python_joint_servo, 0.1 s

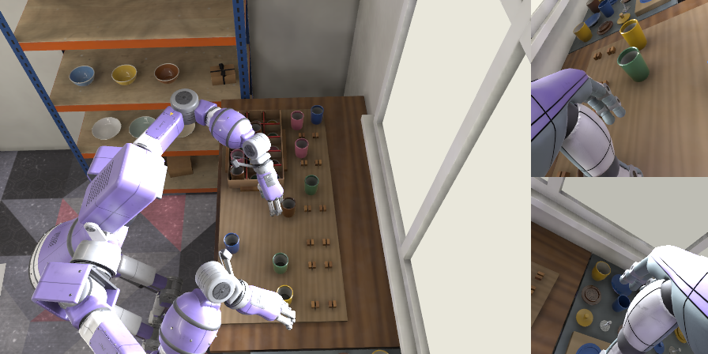R joints 131 42 -62 98 -108 102 -131, 555 -174 357, 0 0 -100, 100 0 0, 96, tips 15 -12 123, 21 106 124, 4 106 125, -13 107 122. L joints 123 76 -95 107 106 -54 -27, 491 273 121, 0 1 -100, -60 80 1, 62, tips 15 -8 125, 24 -85 125, 6 -85 125, -10 -40 66. Torso joints 383. Base. Camera 632 -547 1506, -10 55 -83, 99 15 -2
right.servo_j([2.289, 0.740, -1.083, 1.704, -1.877, 1.778, -2.290])
right.gripper.move(0.096)
right.move_thumb(0.015, -0.012, 0.123)
right.move_index(0.021, 0.106, 0.124)
right.move_middle(0.004, 0.106, 0.125)
right.move_ring(-0.013, 0.107, 0.122)
left.servo_j([2.148, 1.322, -1.662, 1.865, 1.848, -0.947, -0.476])
left.gripper.move(0.062)
left.move_thumb(0.015, -0.008, 0.125)
left.move_index(0.024, -0.085, 0.125)
left.move_middle(0.006, -0.085, 0.125)
left.move_ring(-0.010, -0.040, 0.066)
torso.move(0.383)
base.move(0.000, 0.000, 0.000)

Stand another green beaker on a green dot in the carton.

right.servo_j([2.298, 0.738, -1.080, 1.699, -1.874, 1.782, -2.292])
left.servo_j([2.168, 1.190, -1.689, 1.861, 1.799, -0.900, -0.373])
left.gripper.move(0.063)
left.move_index(0.024, -0.086, 0.125)
left.move_middle(0.006, -0.086, 0.125)
left.move_ring(-0.010, -0.041, 0.065)
torso.move(0.380)
